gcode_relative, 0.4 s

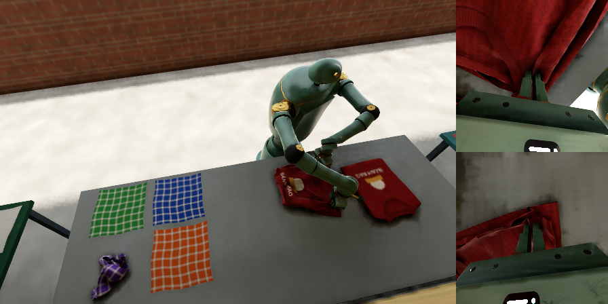R 601 -273 820, 0 -2 -100, 70 -71 1, 6. L 385 -143 821, 0 1 -100, -96 27 0, 5. Base. Camera 729 -994 1955, -53 33 -78, 57 82 -4

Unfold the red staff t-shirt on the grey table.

T1 G91 G1 X-0.8 Y-0.6 Z5.6 A-0.1 B-0.2 C0.6 S7.0
T2 G91 G1 X0.5 Y-0.2 Z5.7 A0.0 B0.0 C0.0 S6.7
